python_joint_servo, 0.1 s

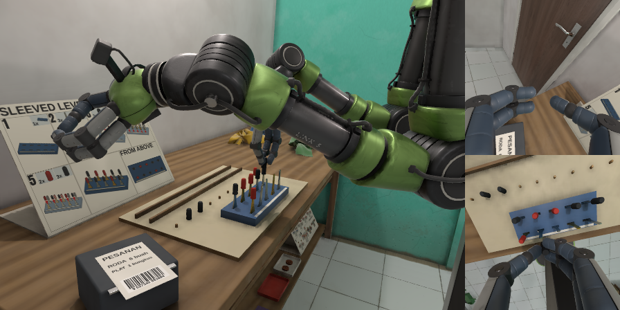R joints -33 0 121 29 -92 139, 386 40 152, 0 0 -100, -14 -99 0, 1, tips 0 -9 145, 12 9 146, -12 10 147. L joints 36 -12 128 44 -49 86, 509 474 262, 65 57 -51, 75 -58 32, 20, tips 0 19 130, 12 -18 131, -12 -18 130. Torso joints 647. Base. Camera 109 739 364, 44 -86 -27, -88 -47 4
right.servo_j([-0.574, -0.002, 2.109, 0.507, -1.600, 2.430])
right.gripper.move(0.001)
right.move_thumb(0.000, -0.009, 0.145)
right.move_index(0.012, 0.009, 0.146)
right.move_middle(-0.012, 0.010, 0.147)
left.servo_j([0.629, -0.205, 2.240, 0.776, -0.847, 1.496])
left.gripper.move(0.020)
left.move_thumb(0.000, 0.019, 0.130)
left.move_index(0.012, -0.018, 0.131)
left.move_middle(-0.012, -0.018, 0.130)
torso.move(0.647)
base.move(0.000, 0.000, 0.000)

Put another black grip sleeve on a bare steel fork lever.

right.servo_j([-0.578, -0.005, 2.101, 0.505, -1.590, 2.428])
right.gripper.move(0.000)
right.move_thumb(0.000, -0.005, 0.143)
right.move_index(0.012, 0.006, 0.145)
right.move_middle(-0.012, 0.004, 0.145)
